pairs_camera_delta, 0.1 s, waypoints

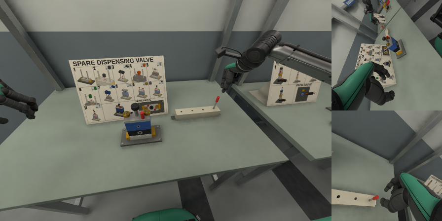R 266 -106 515, -2 72 69, 20 -68 71, 10, tips 15 29 124, 16 64 126, 7 43 74, -10 40 66, -21 39 60. L -401 16 298, -17 52 84, -87 32 -38, 39, tips 16 -20 124, 24 -74 126, 6 -74 125, -10 -40 66, -22 -39 59. Base. Head -8 35. Camera 454, 2 -72 -69

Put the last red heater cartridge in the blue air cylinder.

R: position x=-1 y=+5 z=+4 rotation rx=+0.0 ry=+0.2 rz=-0.4 grip=+1 thumb thumb_x=+0 thumb_y=+0 thumb_z=+0 index index_x=+0 index_y=-1 index_z=+0 middle middle_x=+0 middle_y=+0 middle_z=+0 ring ring_x=+0 ring_y=+0 ring_z=+0 little little_x=-1 little_y=+0 little_z=+0 | L: position x=+0 y=-1 z=-1 rotation rx=-0.2 ry=+0.2 rz=-0.2 grip=-1 middle middle_x=+0 middle_y=+0 middle_z=+0 ring ring_x=+0 ring_y=+0 ring_z=-1 little little_x=+1 little_y=+1 little_z=-1 | base forward=+0 left=+0 turn_left=+0.0 | head pan=-0.3 tilt=-0.6
